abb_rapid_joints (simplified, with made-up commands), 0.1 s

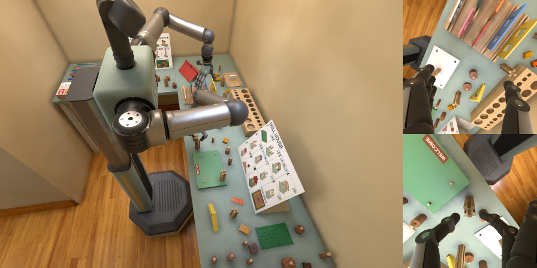R joints 88 -6 -116 108 -66 -9 57, 316 67 122, -1 -1 -100, -81 58 0, 37, tips 0 -28 145, 23 103 129, 0 27 147, -23 103 129. L joints 117 75 -128 110 -76 2 -28, 433 448 232, 0 0 -100, 87 49 0, 126, tips 0 76 145, 23 -74 147, 0 -74 147, -23 -74 147. Torso joints 841. Base. Camera 209 -639 1035, 11 62 -78, 99 -16 2
T_ROB_R: MoveAbsJ [87.8,-5.9,-115.5,107.5,-66.4,-9.0,57.4], v10, fine, tool0;
T_ROB_R: g_MoveTo 37.0;
T_ROB_R: Set_thumb [0.0,-28.2,144.9];
T_ROB_R: Set_index [23.0,102.6,129.2];
T_ROB_R: Set_middle [0.0,26.6,146.6];
T_ROB_R: Set_ring [-23.0,102.6,129.2];
T_ROB_L: MoveAbsJ [116.8,75.0,-128.0,110.4,-76.1,1.9,-27.5], v10, fine, tool0;
T_ROB_L: g_MoveTo 126.1;
T_ROB_L: Set_thumb [0.0,75.7,144.9];
T_ROB_L: Set_index [23.0,-74.0,146.6];
T_ROB_L: Set_middle [0.0,-74.0,146.6];
T_ROB_L: Set_ring [-23.0,-74.0,146.6];
Set_torso [840.7];
Set_base [0.0,0.0,0.0];

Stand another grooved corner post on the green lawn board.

T_ROB_R: MoveAbsJ [84.9,-6.3,-118.5,104.6,-63.9,-11.7,54.0], v200, fine, tool0;
T_ROB_R: g_MoveTo 37.8;
T_ROB_R: Set_thumb [0.0,-28.1,145.0];
T_ROB_R: Set_index [23.0,102.7,129.4];
T_ROB_R: Set_middle [0.0,26.3,145.9];
T_ROB_R: Set_ring [-23.0,102.7,129.4];
T_ROB_L: Set_thumb [0.0,75.8,144.8];
T_ROB_L: Set_index [23.0,-74.1,146.5];
T_ROB_L: Set_middle [0.0,-74.1,146.5];
T_ROB_L: Set_ring [-23.0,-74.1,146.5];
Set_base [0.1,0.0,0.0];
